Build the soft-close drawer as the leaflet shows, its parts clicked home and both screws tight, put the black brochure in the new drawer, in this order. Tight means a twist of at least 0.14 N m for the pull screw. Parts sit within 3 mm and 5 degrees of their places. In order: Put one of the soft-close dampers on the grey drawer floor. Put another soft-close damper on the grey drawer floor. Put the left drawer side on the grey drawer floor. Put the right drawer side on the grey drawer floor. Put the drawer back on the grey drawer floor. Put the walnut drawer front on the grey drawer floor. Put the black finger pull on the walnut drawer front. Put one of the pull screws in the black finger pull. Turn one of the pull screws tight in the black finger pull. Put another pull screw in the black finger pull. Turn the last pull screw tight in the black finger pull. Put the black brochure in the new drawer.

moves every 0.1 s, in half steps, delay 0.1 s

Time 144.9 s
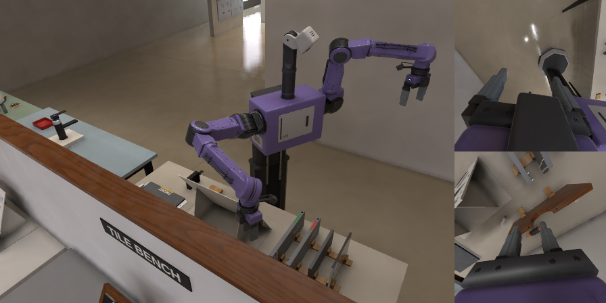C534 R510724443500600500548500412040e465657513 L701668578500600499410500457094e618610596

hold
R479500516500508500500
R457500533500520500500
R429500553500532500500
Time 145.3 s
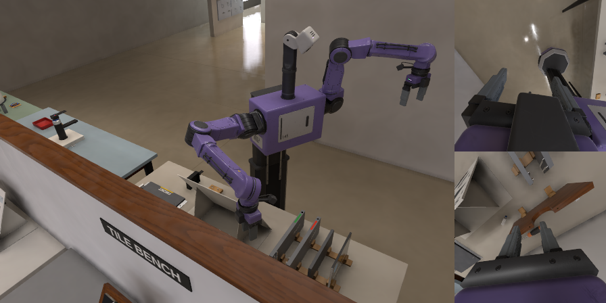C534 R507724445500600500544500410040e461659515 L701668578500600500410500457094e618610596

R411500567500540500500e413600571
R404502578500544500500e418656575
R405506580503546501500e439672580
R411514574503544501500e463640578
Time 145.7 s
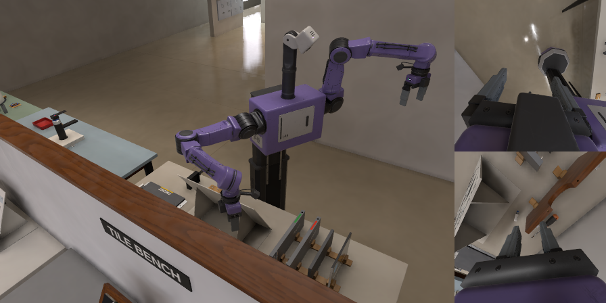C534 R491724458501600499520499402040e447683529 L700668579500600499410500457094e618610596

R411526567504544503500
R423540559502538504500
R436554549502534504500
R452574538502528504500
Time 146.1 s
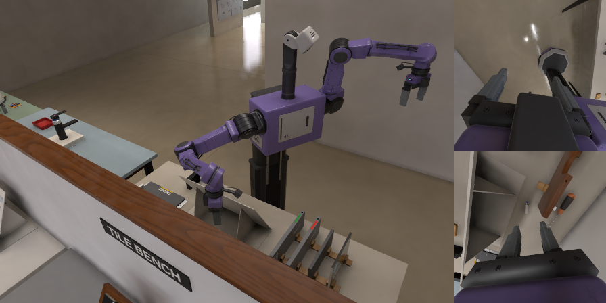C534 R477730469501600499496499400040e444699542 L701668579500600499410500457094e618610596

R464590527502524504500
R481608515501520502500
R490618508501516502500e517560532
R497626504500512500500
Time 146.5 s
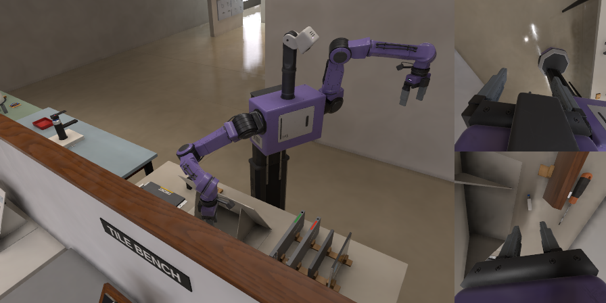C534 R472748472500600500482500402040e445709550 L700668578500600499410500457094e618610596

R501628502500512500500
R500624500500510500500
R500614500500508500500e528552514
R498500496500500500500
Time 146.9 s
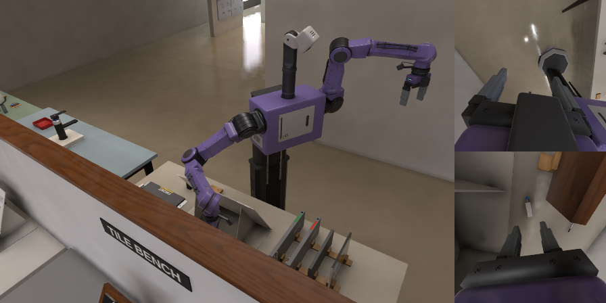C534 R473763472500600500477500403040e448715552 L701668579500600499410500457094e618610596

L494496494
hold
hold
hold
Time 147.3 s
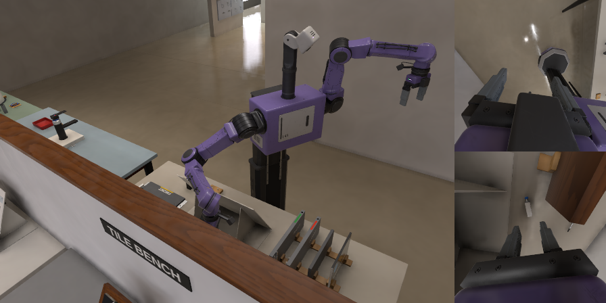C534 R473762472499600500477499403040e448715551 L701668579500600499410500457094e618610596

R499502498
R500496500
R501490502
R503484505
hold
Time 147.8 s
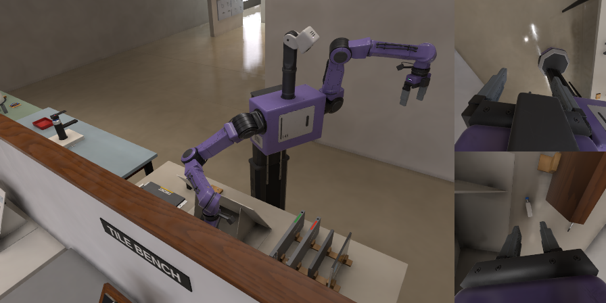C534 R473761472500600500477500403040e447715552 L701668578500600500410500457094e618610596

hold
R500502500
L501500502
hold
